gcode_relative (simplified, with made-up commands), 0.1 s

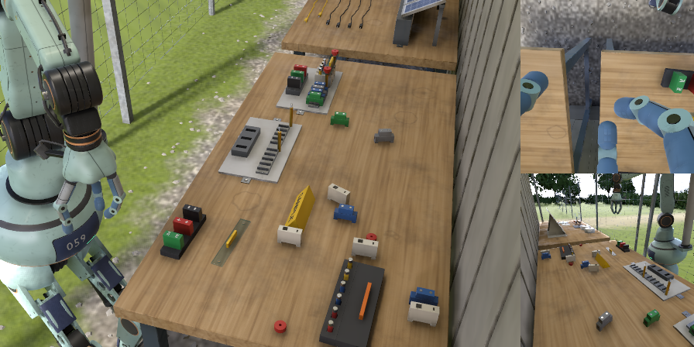R 360 -137 257, 0 0 -100, 16 99 0, 49, tips 0 -65 147, 13 8 147, -14 8 147. Base. Camera 1054 -613 935, -46 65 -60, 82 57 0

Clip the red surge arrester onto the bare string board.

G91 G1 X0.1 Y21.2 Z-13.0 A0.1 B-0.4 C-6.2 S48.0
